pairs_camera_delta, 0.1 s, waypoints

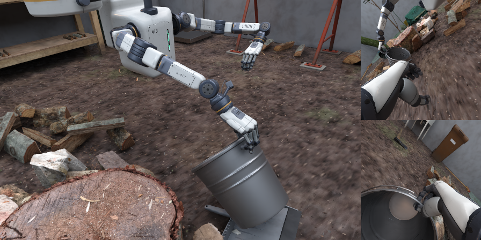R 215 81 761, 17 87 46, 79 16 -59, 2, tips 23 40 123, 22 60 123, 3 54 114, -11 47 114, -27 82 109. L 382 -303 1313, -2 87 49, 69 -34 64, 60, tips 14 -9 124, 21 -84 125, 4 -85 126, -12 -85 122, -28 -87 109. Camera 849, -7 -83 -55

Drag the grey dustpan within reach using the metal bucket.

R: position x=-5 y=-3 z=+7 rotation rx=+2.3 ry=-0.7 rz=+1.6 grip=-2 thumb thumb_x=+0 thumb_y=+35 thumb_z=-19 index index_x=-2 index_y=-18 index_z=-8 middle middle_x=+3 middle_y=-14 middle_z=-9 ring ring_x=+1 ring_y=-7 ring_z=-4 little little_x=+0 little_y=+0 little_z=+0 | L: position x=+0 y=+1 z=+0 rotation rx=+0.6 ry=-0.1 rz=-0.7 thumb thumb_x=+0 thumb_y=+0 thumb_z=+0 index index_x=+0 index_y=+0 index_z=+0 ring ring_x=+0 ring_y=+0 ring_z=+0 little little_x=+0 little_y=+0 little_z=+0
